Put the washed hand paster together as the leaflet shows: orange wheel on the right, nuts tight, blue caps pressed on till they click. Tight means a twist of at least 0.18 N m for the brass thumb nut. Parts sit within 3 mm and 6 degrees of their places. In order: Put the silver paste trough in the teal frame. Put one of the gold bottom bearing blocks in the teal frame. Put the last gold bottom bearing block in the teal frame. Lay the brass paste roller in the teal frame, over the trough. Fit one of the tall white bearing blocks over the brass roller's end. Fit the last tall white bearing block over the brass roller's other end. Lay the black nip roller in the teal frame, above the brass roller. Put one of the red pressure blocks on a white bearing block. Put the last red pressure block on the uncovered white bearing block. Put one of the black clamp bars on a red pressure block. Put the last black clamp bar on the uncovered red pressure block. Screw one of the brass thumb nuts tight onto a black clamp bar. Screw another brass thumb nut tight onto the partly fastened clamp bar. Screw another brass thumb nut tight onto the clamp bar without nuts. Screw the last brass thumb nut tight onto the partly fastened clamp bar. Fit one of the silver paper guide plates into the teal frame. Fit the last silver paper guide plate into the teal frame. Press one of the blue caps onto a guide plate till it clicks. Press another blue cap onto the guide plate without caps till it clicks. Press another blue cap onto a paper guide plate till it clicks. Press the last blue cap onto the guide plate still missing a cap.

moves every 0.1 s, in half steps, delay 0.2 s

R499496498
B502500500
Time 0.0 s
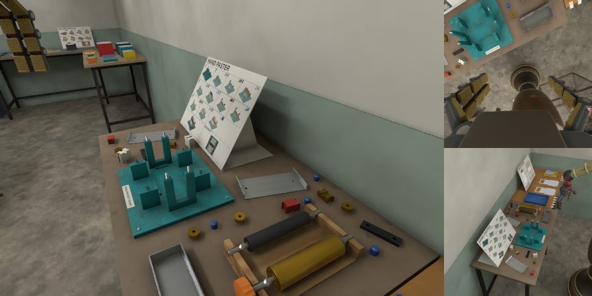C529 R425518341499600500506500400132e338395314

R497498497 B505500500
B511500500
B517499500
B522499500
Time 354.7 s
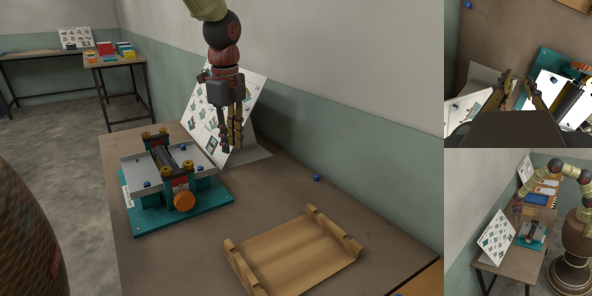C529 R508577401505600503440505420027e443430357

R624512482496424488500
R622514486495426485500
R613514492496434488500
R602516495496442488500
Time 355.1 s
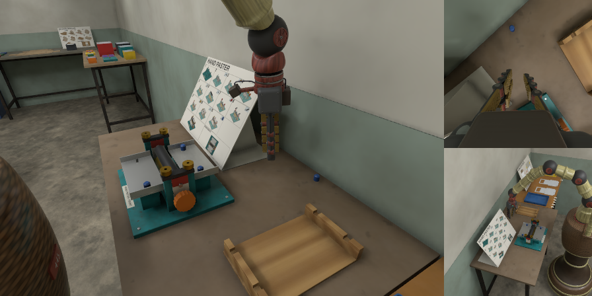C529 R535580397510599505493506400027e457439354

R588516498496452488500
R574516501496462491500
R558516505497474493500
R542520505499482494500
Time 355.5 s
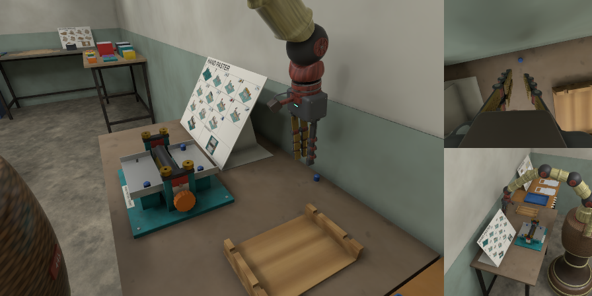C529 R556584396514599507534502406027e468451354

R523516500
R510510499
R503502499
hold
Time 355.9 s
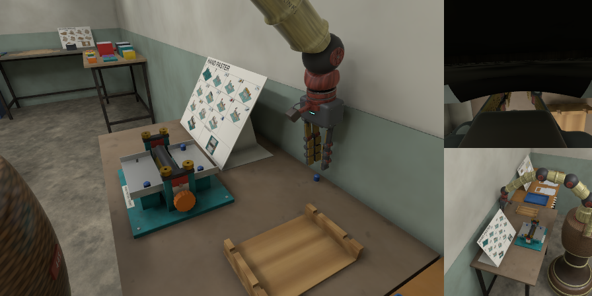C529 R565589396515599507544500410027e473460354

hold
hold
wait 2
R500506500
R502516501
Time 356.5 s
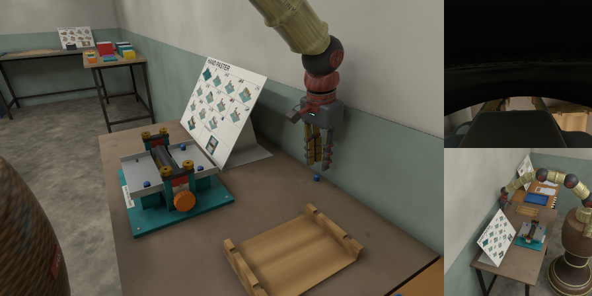C529 R565589397516598508544500410027e473461354

R503526502
R503530502
R500530500
R498524499
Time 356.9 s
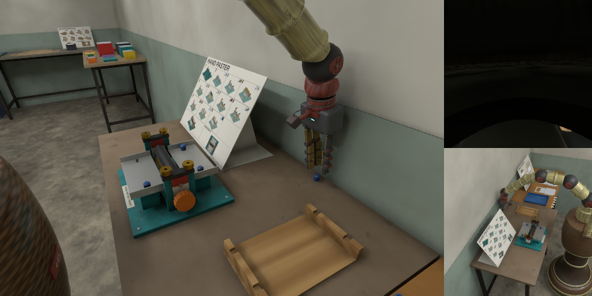C529 R566594398516598508544500410027e474465355

R498514496
R498510496
hold
hold
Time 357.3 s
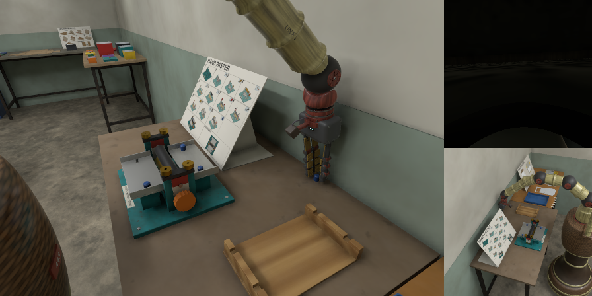C529 R566600398516598508544500410027e476469356

R498494499500500500480
hold
hold
hold
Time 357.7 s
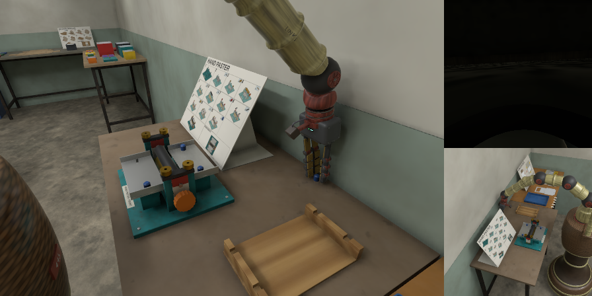C529 R566600398516599507544500410027e476470356

hold
hold
hold
hold
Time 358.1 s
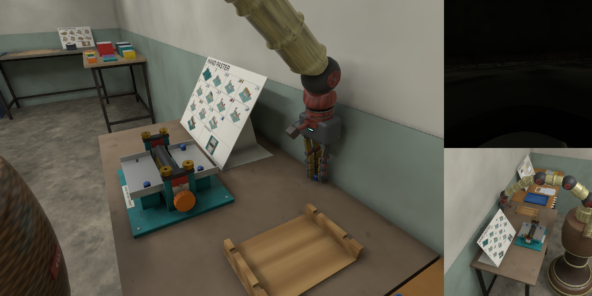C529 R566600398516599507544500410015e476470356

hold
hold
hold
hold
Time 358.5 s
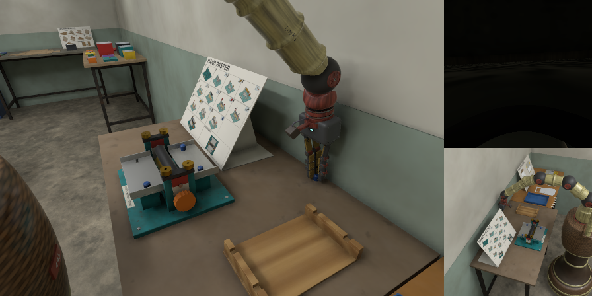C529 R566600398516599507544500410014e476470356

R498484496
R495470497500504500500
R478450498502514501500
R453438499502524504500
R423432499501534506500
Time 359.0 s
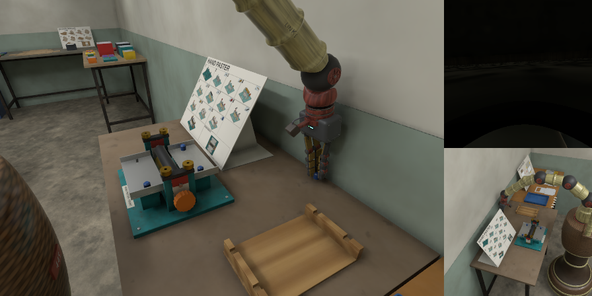C529 R566597398516598507543500410014e475467356

R395438499500542507500
R382448500499548509500
R377458502499550509500
R375466501498554508500
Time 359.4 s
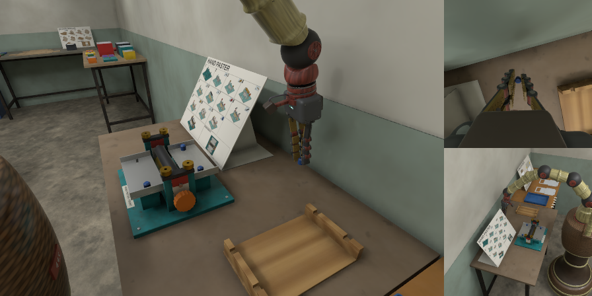C529 R550585398515599505520502402014e465450355

R372470501498556508500
R372474501499556506500
R372478501499556506500
R371482500499558506500
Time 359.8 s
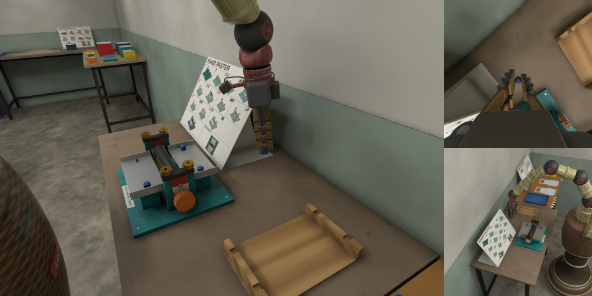C529 R524577399512599499480502402014e450435357

R370484502497558505500
R370486502496558502500
R370488502496558502500
R371492500497556501500
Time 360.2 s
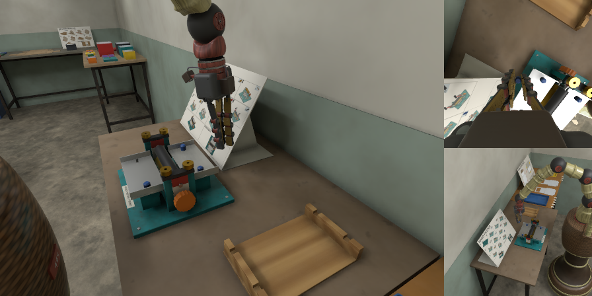C529 R496573400509599494441500419014e436425358

R373494500497554501500
R378498500497550501500
R384502501497544501500
R398508501496538502500
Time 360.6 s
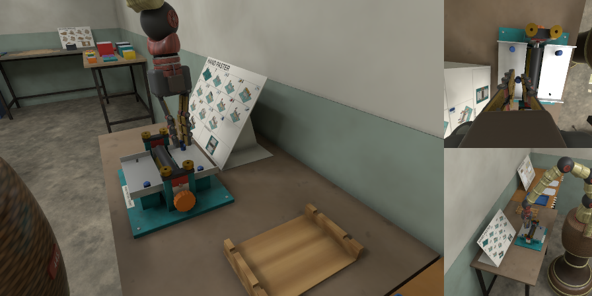C529 R469571401506599488414499450014e422420358

R416510500497530501500
R434514500497524501500
R451516500499518502500
R469516497499512502500
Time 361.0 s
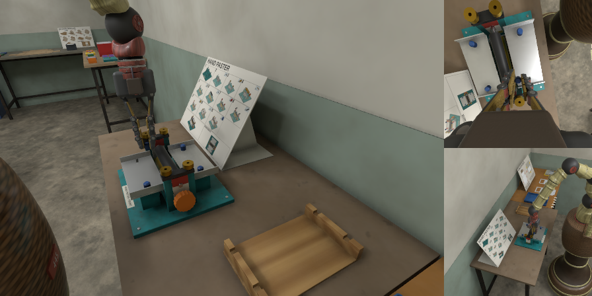C529 R447573402504599484403500476014e412418360

R485510498500506500500
R494504499
hold
hold
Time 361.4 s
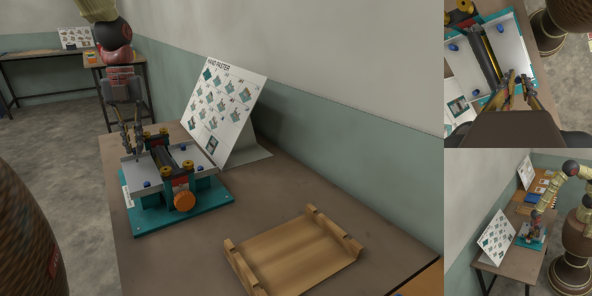C529 R440577402502598483401499485014e410420363

hold
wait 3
R500504496500502500500
R500510496
R499512497500500500500
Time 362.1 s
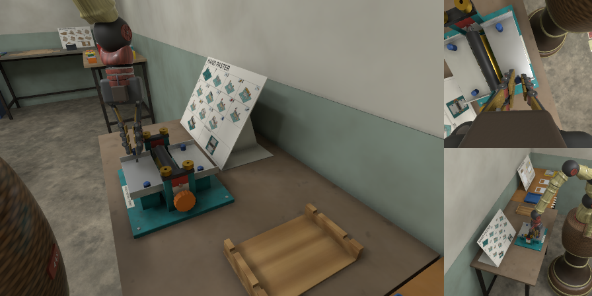C529 R440577402502599483401499486014e410420363

R499510497
R498510496
R498508496
R499508497
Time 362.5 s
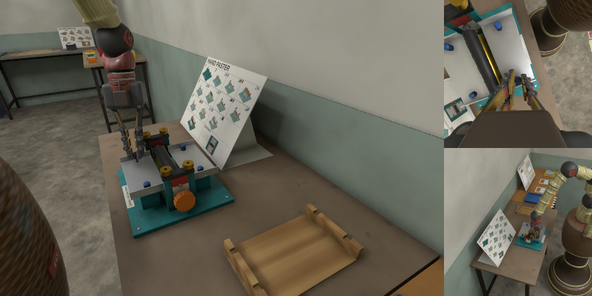C529 R440580402502598483401499486014e411422365

R498506499
R498508499
R499508497
R499508497
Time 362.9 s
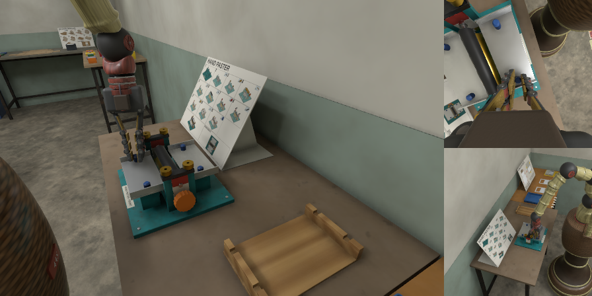C529 R440582402502598483401499486014e412423366

R499510497
hold
hold
R499504497
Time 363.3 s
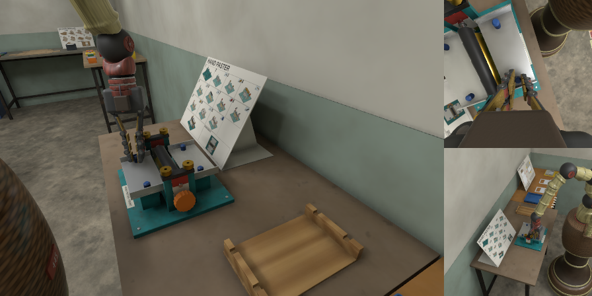C529 R440583402502598483401499486014e412424367

R499500497
R499496497
R499492497
R499490497
hold
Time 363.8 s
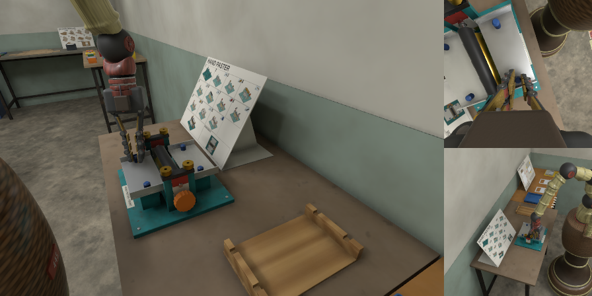C529 R440583402502598482401499486014e412424366

hold
R499490497500500500510
R499490497500500500509
hold
hold
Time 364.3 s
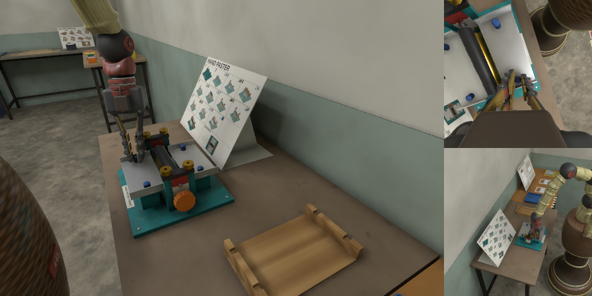C529 R440583402502598482401500486014e412424366

hold
hold
hold
hold
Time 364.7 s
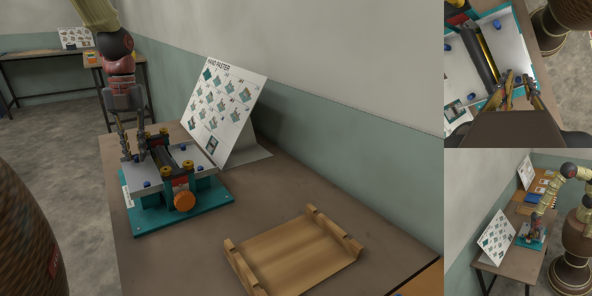C529 R440582402502598483401499486023e412423366

hold
hold
R498484496
R499468497500500500540
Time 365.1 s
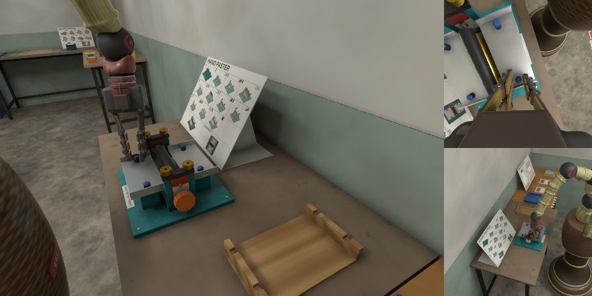C529 R440582402502598482401499486023e412423366

R501440498503500499540
R506418494506500501540
R520404491511500502540
R533402488515500502540
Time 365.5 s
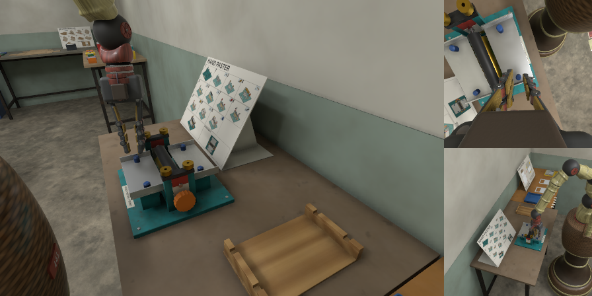C529 R440573402502599484401500486023e410419362

R544412485515500502540
R547426484512500503540
R545444488509500501540
R538460488507500500534
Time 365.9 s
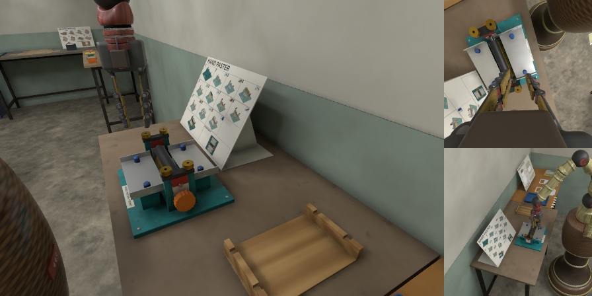C529 R448554399500600495401500486042e406408346

R525474490
R515482491
hold
R502496497
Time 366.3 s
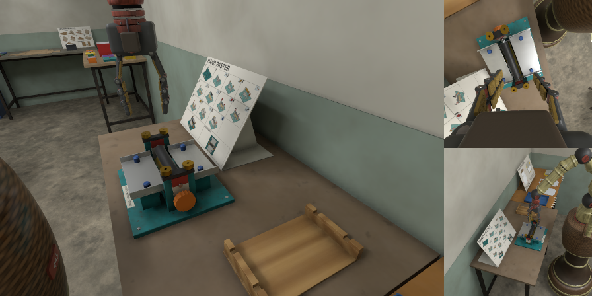C529 R455546398500600500401500486077e406404339

hold
hold
hold
hold
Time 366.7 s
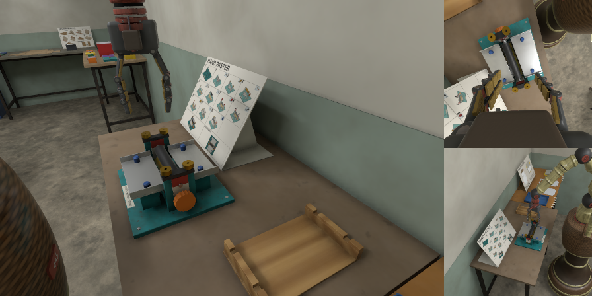C529 R456546397500600500401500486080e406404339

hold
hold
hold
hold
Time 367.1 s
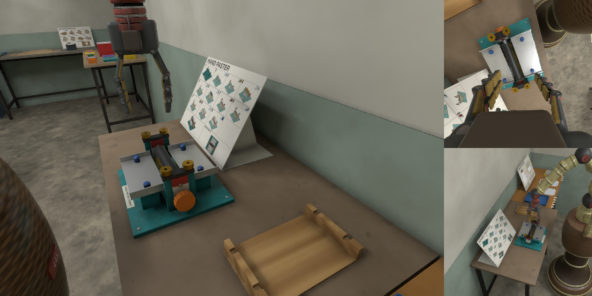C529 R456546397500600500401500486080e406404339

done
